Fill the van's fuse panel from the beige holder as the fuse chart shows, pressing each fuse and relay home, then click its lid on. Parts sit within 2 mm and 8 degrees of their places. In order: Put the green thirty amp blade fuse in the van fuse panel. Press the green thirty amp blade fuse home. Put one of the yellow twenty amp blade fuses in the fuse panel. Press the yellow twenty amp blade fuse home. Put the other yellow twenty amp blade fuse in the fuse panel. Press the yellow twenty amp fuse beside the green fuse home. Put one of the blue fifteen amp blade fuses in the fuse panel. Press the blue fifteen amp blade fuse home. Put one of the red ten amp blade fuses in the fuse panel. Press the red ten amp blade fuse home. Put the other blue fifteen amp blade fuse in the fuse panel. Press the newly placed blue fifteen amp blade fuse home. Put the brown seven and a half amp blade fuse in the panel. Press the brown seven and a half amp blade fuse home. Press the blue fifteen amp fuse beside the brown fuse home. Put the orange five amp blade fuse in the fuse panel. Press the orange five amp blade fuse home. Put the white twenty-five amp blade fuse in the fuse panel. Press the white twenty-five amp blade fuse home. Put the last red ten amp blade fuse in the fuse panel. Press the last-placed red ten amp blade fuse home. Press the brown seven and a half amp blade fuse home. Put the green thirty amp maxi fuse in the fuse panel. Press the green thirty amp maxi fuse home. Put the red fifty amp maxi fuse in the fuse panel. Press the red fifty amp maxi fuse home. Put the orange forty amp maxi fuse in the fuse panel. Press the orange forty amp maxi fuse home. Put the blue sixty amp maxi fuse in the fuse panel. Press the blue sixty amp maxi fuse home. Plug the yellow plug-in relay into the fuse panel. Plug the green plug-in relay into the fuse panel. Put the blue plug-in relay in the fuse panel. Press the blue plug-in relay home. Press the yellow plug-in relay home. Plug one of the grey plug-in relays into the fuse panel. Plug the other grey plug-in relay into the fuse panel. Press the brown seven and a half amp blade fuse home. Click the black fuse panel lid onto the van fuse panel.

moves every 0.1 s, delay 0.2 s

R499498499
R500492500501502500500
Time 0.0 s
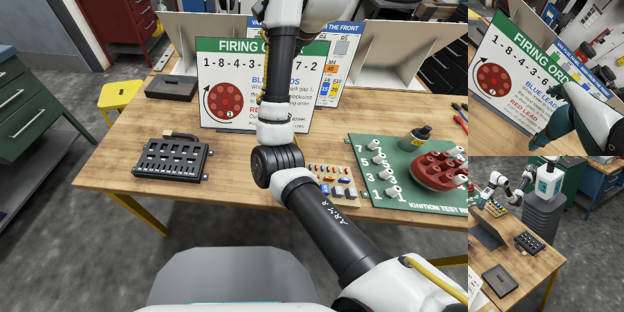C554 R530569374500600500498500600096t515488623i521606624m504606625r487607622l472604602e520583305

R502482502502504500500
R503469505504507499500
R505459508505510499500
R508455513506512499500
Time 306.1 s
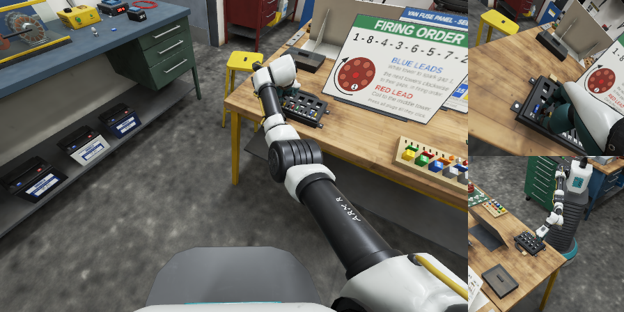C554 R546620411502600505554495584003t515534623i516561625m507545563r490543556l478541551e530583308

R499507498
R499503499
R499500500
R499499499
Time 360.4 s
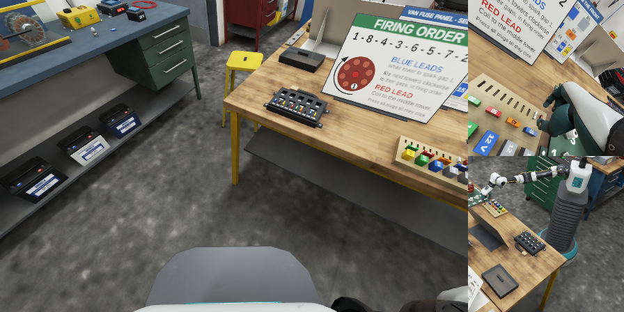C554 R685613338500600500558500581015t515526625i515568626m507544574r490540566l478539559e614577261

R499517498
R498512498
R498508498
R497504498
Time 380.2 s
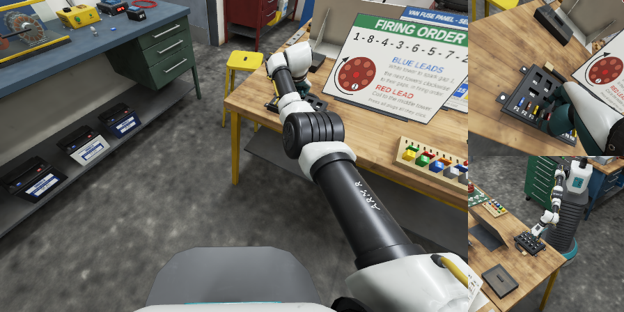C554 R554619406494599484558516580013t515527625i515567625m506543574r490540566l479539559e536569313

Rt500505500i501493500
Rt500501499i500497499
Rt500506498i501493497m500500499r500500499
Rt501511496i502489495m500500497r500500497l500500497
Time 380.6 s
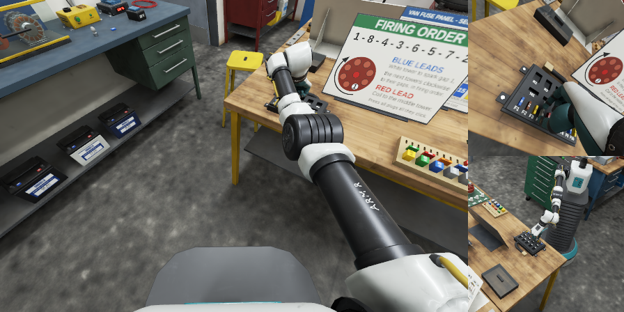C554 R554619406494599485558516580006t515532625i515563627m506543574r490540566l479539559e536569313

Ri502488496
Ri502487496m500500497r500500497
Rt501512497m500500497r500500497l501501498
Rm500500497l501501498
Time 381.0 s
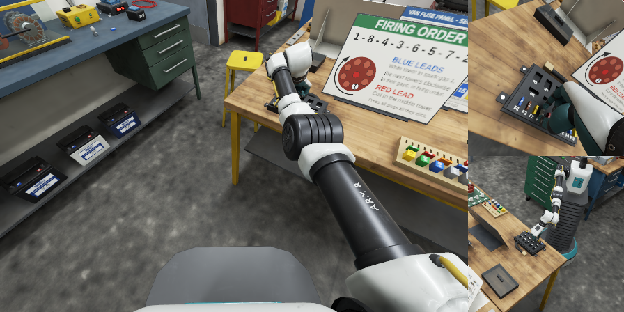C554 R554619406494599484558516580005t515533624i516562625m506543572r490540564l479539557e536569313

Rt501512496m500500497r500500497l501501498
hold
R499496498m500500497r500501497l500500498
R499491498501500500500
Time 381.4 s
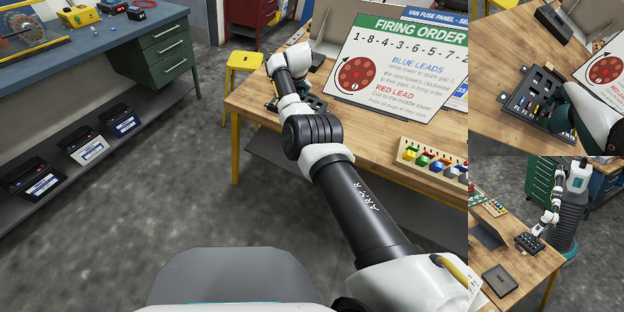C554 R554619406494599484558516580005t515533624i515562625m506544568r490540560l479540554e536569313

R499486498504499499500m500500497r500501498l500500498
R498485497506498497500
R501487495507498496500
R505488492508498497500m500501498r500501499l500501499
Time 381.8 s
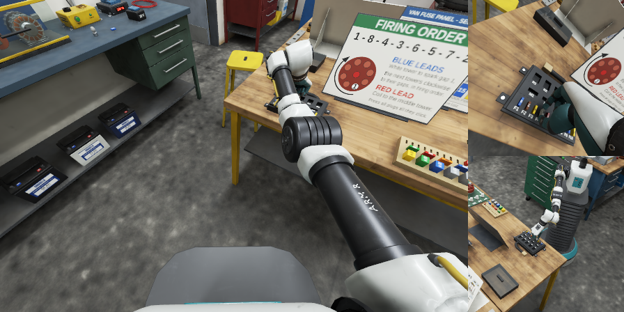C554 R554616405495599487557513581005t515533624i515562625m507544565r490541558l479540552e535575311

R512491488506498497500
R517494486505499498500
R520496485503499499500m500501500r499501499
R522498484503499499500
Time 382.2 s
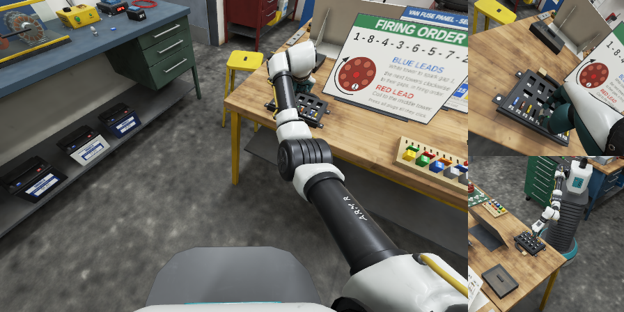C554 R557612403499600497555503583005t515533624i515562625m507545563r490542557l478541551e536587306

R522498484503499498500
R520499484503499498500
R516502487
R509508492501500500500
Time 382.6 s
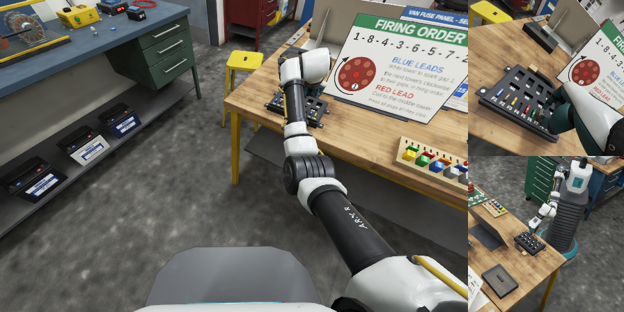C554 R566612397501600501554498584006t515533624i515562625m507545563r490542556l478542551e541595302

R503511497
R499510499
R499506499
hold
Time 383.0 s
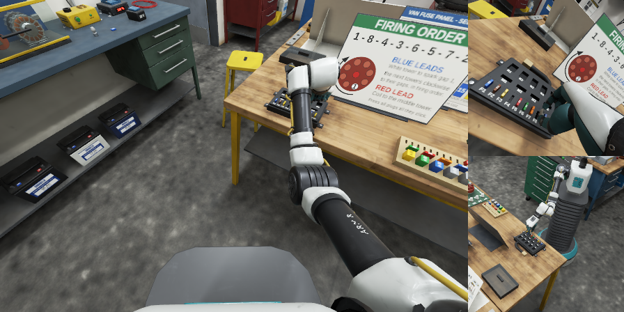C554 R570616395501600503554497584006t515533624i515562625m507545563r490542556l478542551e543598300

hold
hold
R499499499t502514496i502485496r500501500
R498500500t502518494i503482494
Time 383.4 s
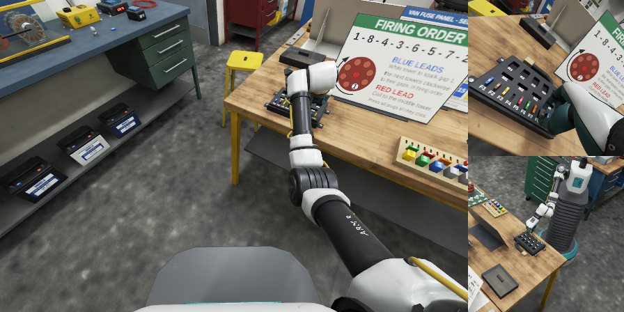C554 R570617395501600503554497584006t515533624i515562625m507545563r490542556l478542551e543599299

R498501500i503481493
R499502499t502519494i503481493
R499502499
hold
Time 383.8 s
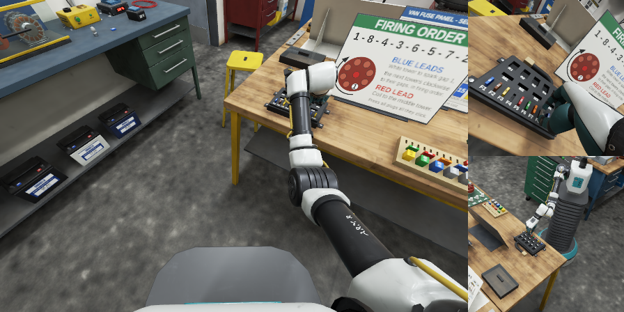C554 R570618395501600503554497584005t515533624i515561625m507545563r490543556l478542551e543599299

hold
R499502499t504529487i506472487
R499503498t506538480i508463480
R499504498t506539479i508463479
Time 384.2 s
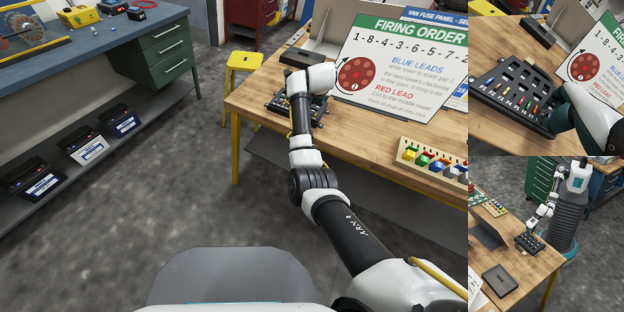C554 R570618395501600503554497584005t515533624i515561625m507545563r490543556l478542551e543599299

R499504498t505538480i508462479
hold
hold
R499505498
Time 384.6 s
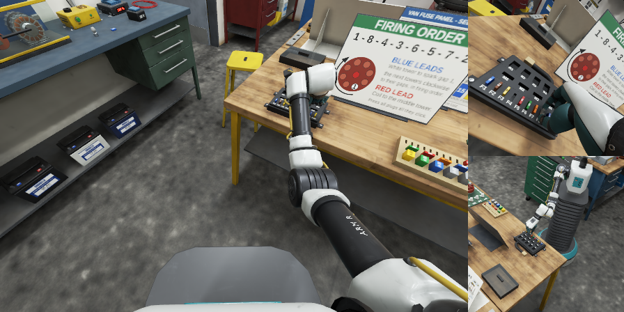C554 R570618395502600503554496584004t515535624i515562625m507545563r490543556l478542551e543599299

R499506498
R499507498
R499507498
hold
hold
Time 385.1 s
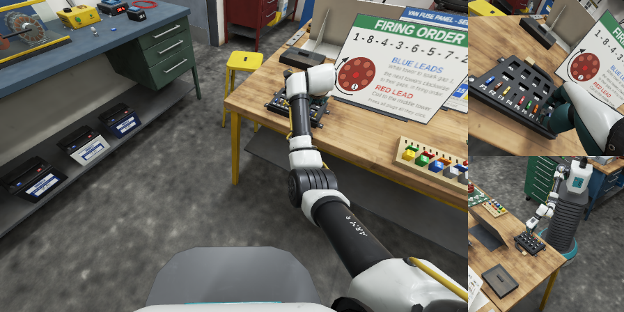C554 R570619395502600504554496584004t515535624i515562625m507545563r490543556l478542551e543600299

R500508498
R500509497
R499510497
hold
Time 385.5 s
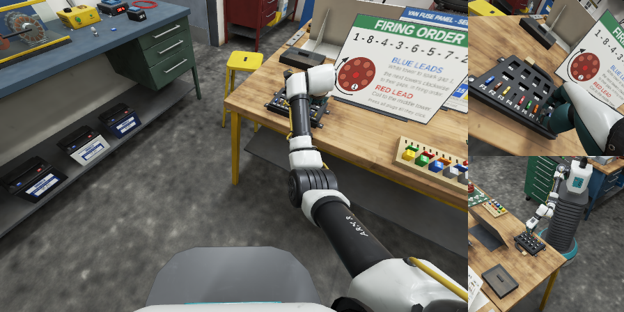C554 R570619395502600504554496584004t515535623i515562625m507545563r490543556l478542551e544600299

R498510498
hold
hold
R499510498
R498511498
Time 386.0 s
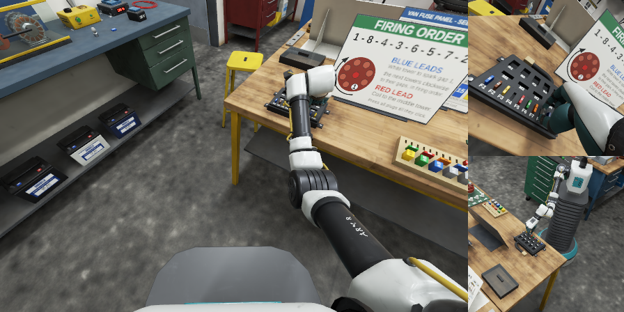C554 R570619395502600504554496584003t515535623i515562625m507545563r490543556l478542551e544600299

R498512498
R498513498
hold
hold
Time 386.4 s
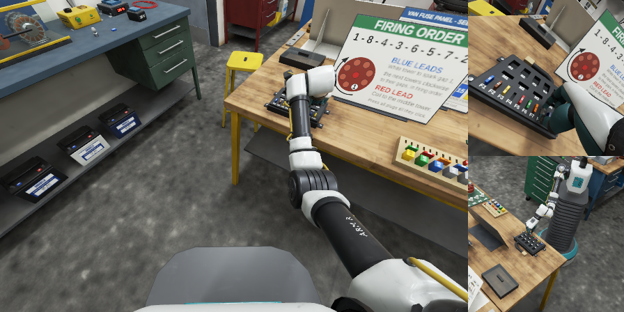C554 R570619396502600504554495584003t515535623i515562625m507545563r490543556l478542551e544600299

R499509498
R499505499
R499502499
R498499499
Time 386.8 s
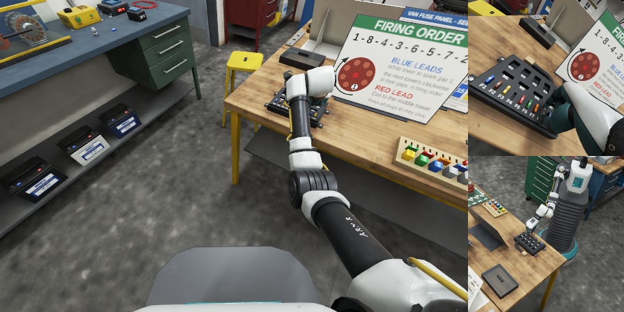C554 R570619395502600504554496584003t515535623i515562625m507545563r490543556l478542551e544600299

R499499499
R499499499
hold
hold
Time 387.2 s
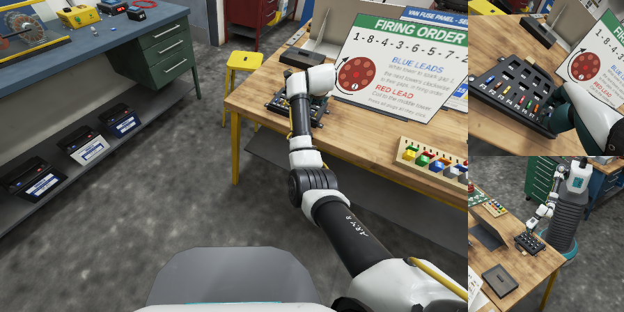C554 R570619395501600503554497584004t515535623i515562625m507545563r490543556l478542551e543599299

R499502498
R499504498
R499506498
R499508498
R498510497
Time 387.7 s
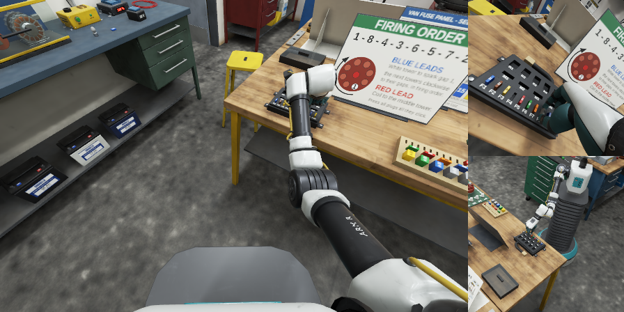C554 R570619395502600503554496584003t515535623i515562625m507545563r490543556l478542551e543600299

R498511497
R498512498
hold
hold
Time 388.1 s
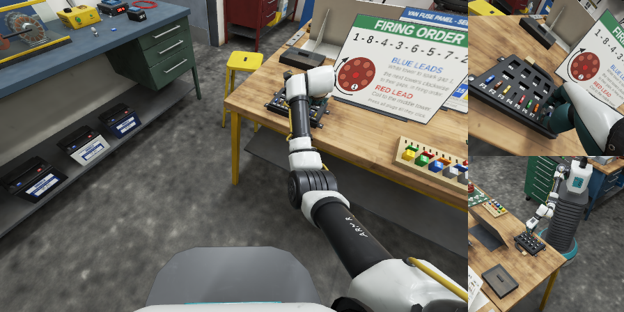C554 R570619395502600504554495584003t515535623i515562625m507545563r490543556l478542551e544600299

R499508498
R499505498
R499502499
R498499499
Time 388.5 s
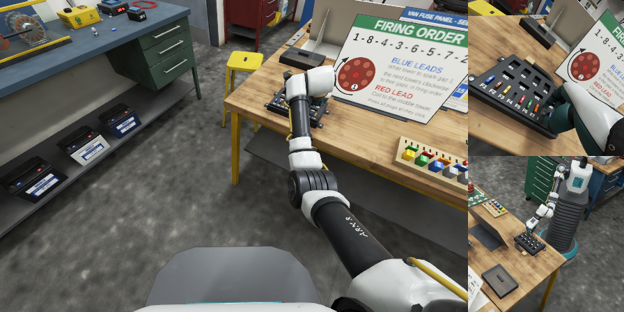C554 R570619395502600504554496584003t515535623i515562625m507545563r490543556l478542551e544600299

R498499499
hold
hold
Rt502520493i504478492
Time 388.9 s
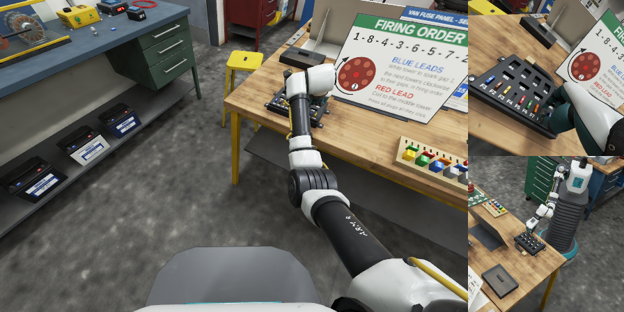C554 R570619395501600503554497584003t515535623i515562625m507545563r490543556l478542551e543599299

Rt500499500i500499500
Rt500498500i499502500
R499500499t500496500i499504500
Rt500494500i500504499m500500502r500499502l500499501
Rt500493500i500504499m500498506r500500504l501498503
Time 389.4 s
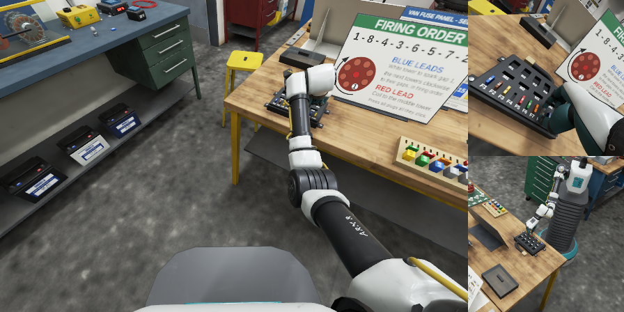C554 R570619395501600503554497584007t515533624i515565626m507545563r490543556l478542551e543600299

Rt500496501i500501500m500500506r500499504l501498505
Ri500499500m500500506r500497504
R499496499m500500506r500498504
R499494499m500499504r500499504l500500502
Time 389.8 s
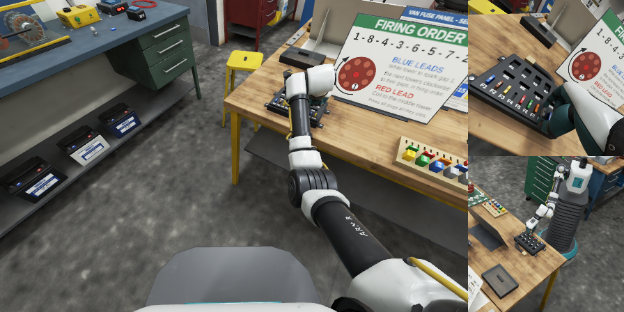C554 R570619395501600503554497584015t515526624i515569625m507544568r490542560l479539555e543600299

R499491499m499499503
R499489499501500499500r500500502l500500502
R499489499502500499500r500500502
R499492499l501500502
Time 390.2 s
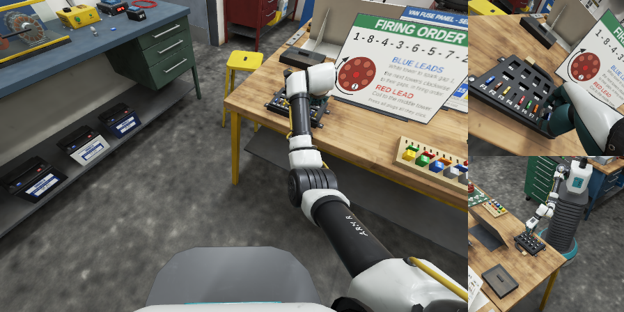C554 R570618395501600503554497584014t515527625i515567625m506543573r490540564l478539557e543599299

hold
hold
Rt500506500i500496500
hold
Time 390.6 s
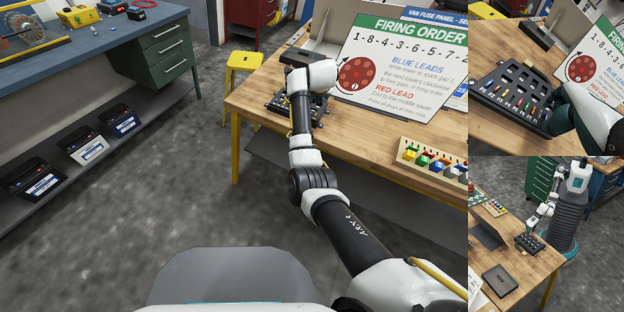C554 R570615395502600504554495584013t515527625i515567625m506543574r490540566l479539559e543599299

Ri500496500
Rt500505500i500496500
Rt500505500i500496500
Rt500505500i500496500
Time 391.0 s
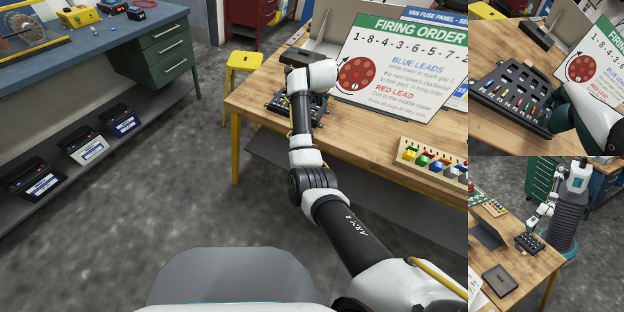C554 R570615395502600504554495584005t515533625i516563625m506543574r490540566l479539560e543599299

Ri500495500
Rt500501500i500497500
Rt501511497i502490497m500500499r500500499l500500499
Rt500502500i500499500m500500501r500500499l500499500
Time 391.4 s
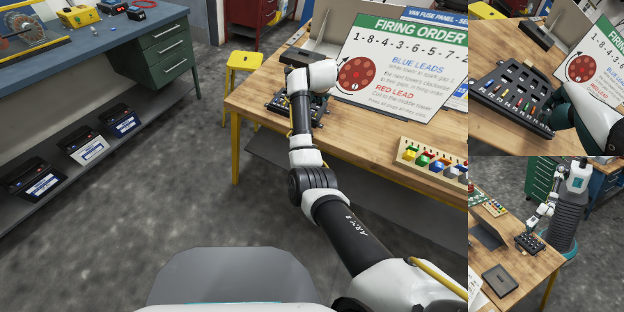C554 R570615395502600504554495584000t515537625i516558625m506543574r490540566l479539560e543599299

Rt500499500i500500501r501500500l500500501
Rm500500501r500500501l500500501
hold
hold
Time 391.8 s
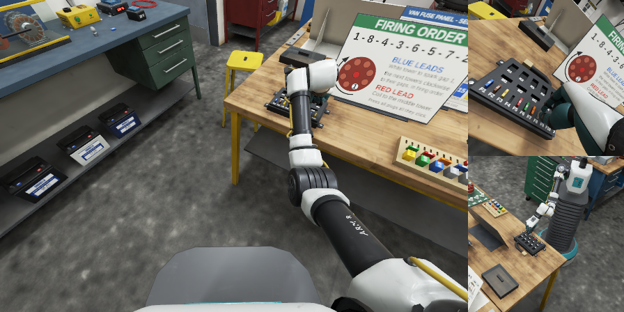C554 R570615395502600504554495584000t515540624i516556626m506543575r490540566l479539560e543599299

R499499499
R499501499
R499504499
R499506498
R499507498
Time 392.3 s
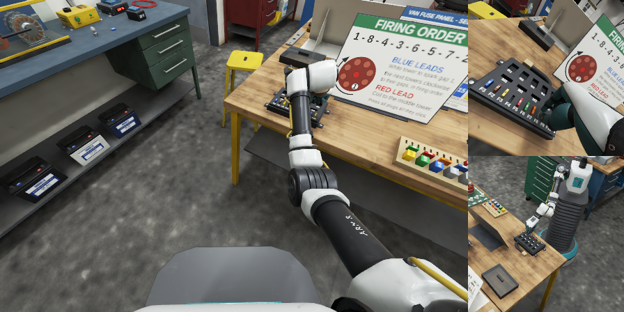C554 R570616395502600504554495584000t515539624i516555626m506543575r490540566l478539560e543599299

R499510497
R499512498t500499500i500499499
R499515498t499498501
hold
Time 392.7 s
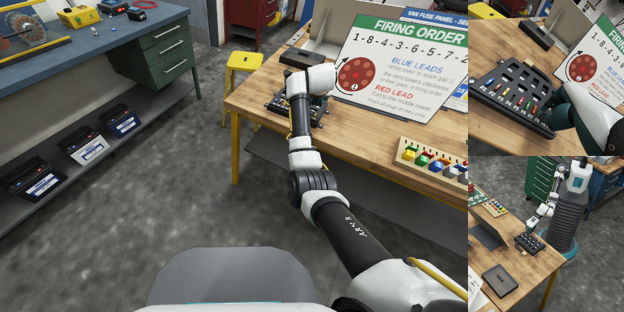C554 R570617396502600506554494584000t515539624i516556626m506543575r490540566l478539560e543600299

hold
hold
R499509499t500496501
R499505499t499489501i499506499
R499501500t500481501i499513499
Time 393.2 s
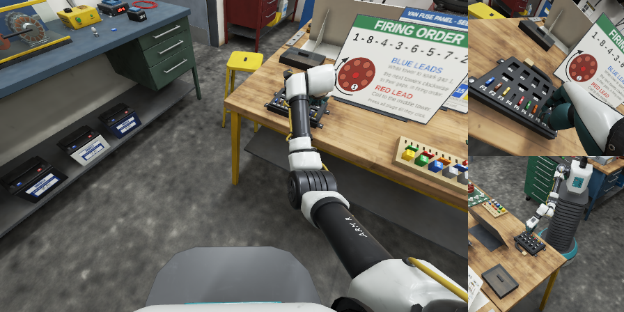C554 R570618396502600506554494584000t515540624i516556625m506543575r490540566l478539560e544600299

R499495500t499479501i498515499
R499484499t500481501i499509501
R501472497t500496500i500501501
R511469491t500505500
